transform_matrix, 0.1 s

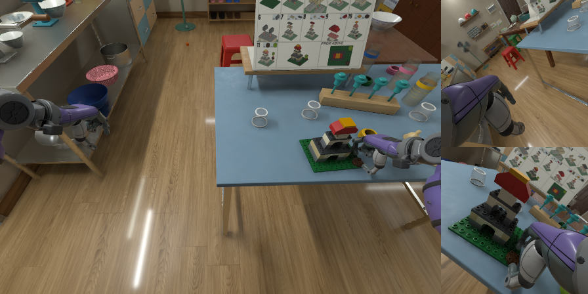R 508 -427 774, 1 3 -100, 99 12 2, 20, tips 17 22 106, 17 71 108, 6 44 66, -10 42 58. L 531 340 859, 0 0 -100, -97 26 0, 27, tips 14 -18 124, 15 -76 125, 7 -43 74, -10 -41 66. Base. Head 0 52. Camera 170 0 1279, 62 0 -79, 0 -100 0
right matrix: -0.122 0.993 0.012 0.508 0.992 0.121 0.031 -0.427 0.029 0.015 -0.999 0.774; gripper: 0.020; thumb: 0.017 0.022 0.106; index: 0.017 0.071 0.108; middle: 0.006 0.044 0.066; ring: -0.010 0.042 0.058
left matrix: -0.261 -0.965 0.003 0.531 -0.965 0.261 -0.004 0.340 0.003 -0.004 -1.000 0.859; gripper: 0.027; thumb: 0.014 -0.018 0.124; index: 0.015 -0.076 0.125; middle: 0.007 -0.043 0.074; ring: -0.010 -0.041 0.066
base: 0.000 0.000 0.000
head: -0.001 0.906

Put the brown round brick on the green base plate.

right matrix: -0.121 0.993 0.011 0.508 0.992 0.121 0.032 -0.427 0.030 0.015 -0.999 0.780; gripper: 0.021; index: 0.017 0.072 0.108; middle: 0.006 0.044 0.072; ring: -0.010 0.041 0.063
left matrix: -0.261 -0.965 0.003 0.531 -0.965 0.261 -0.004 0.339 0.003 -0.004 -1.000 0.859; thumb: 0.014 -0.017 0.124; ring: -0.010 -0.041 0.065
